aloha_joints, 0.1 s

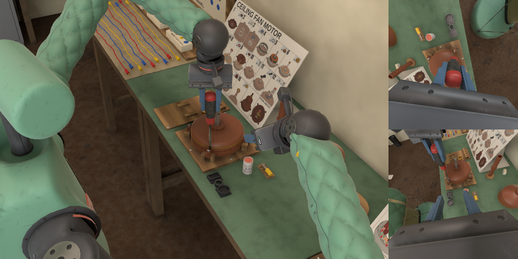R joints 108 61 -89 128 -53 51 -27, 576 -97 245, 2 77 -64, 100 -2 0, 46. L joints 121 43 -97 127 116 -88 -39, 547 89 218, 1 -1 -100, -85 52 -2, 29. Torso joints 445. Camera 59 -757 963, 35 68 -65, 89 -46 -1
[2.113, 0.746, -1.691, 2.212, 2.019, -1.528, -0.681, 0.26, 1.883, 1.072, -1.550, 2.240, -0.922, 0.895, -0.464, 0.42, 0.445]

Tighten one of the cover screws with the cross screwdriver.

[2.178, 0.735, -1.764, 2.210, 2.039, -1.488, -0.171, 0.00, 1.882, 1.072, -1.551, 2.240, -0.922, 0.894, -0.465, 0.42, 0.445]
